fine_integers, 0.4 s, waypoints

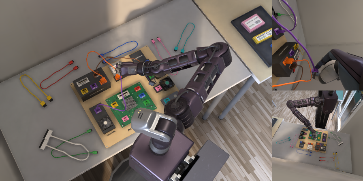R 435 -251 210, 74 -11 -66, 40 87 30, 0, tips 11 31 104, 13 49 106, 6 38 53, -9 36 47, -19 35 43. Base. Camera -33 278 1583, 23 -33 -92, -78 -63 3
43519,-25149,21029,6389,22065,1337,24,1107,3054,10402,1349,4854,10566,567,3821,5304,-858,3621,4683,-1853,3545,4272,0,0,0

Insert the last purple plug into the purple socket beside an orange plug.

45015,-23349,23722,10836,22516,5025,0,1604,4653,9802,1630,3136,9859,566,3819,5288,-867,3638,4659,-1825,3545,4269,7,-10,0
